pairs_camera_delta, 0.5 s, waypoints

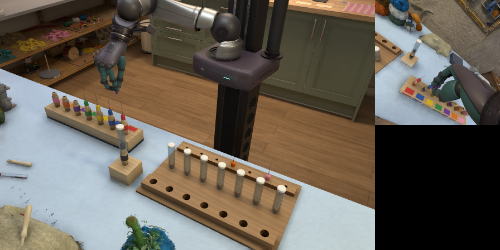R -223 -122 964, -1 82 57, -51 48 -71, 4, tips 15 36 124, 25 53 126, 7 58 125, -10 42 56, -22 42 51. Base. Camera 666, 1 -81 -58

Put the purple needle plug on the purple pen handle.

position x=-130 y=-38 z=+34 rotation rx=+0.8 ry=+0.1 rz=-0.2 grip=-4 thumb thumb_x=+2 thumb_y=+14 thumb_z=-5 index index_x=-3 index_y=-8 index_z=-3 middle middle_x=-1 middle_y=-8 middle_z=-4 ring ring_x=+0 ring_y=+1 ring_z=+0 little little_x=+1 little_y=-1 little_z=+0 | base forward=+0 left=+0 turn_left=+0.0
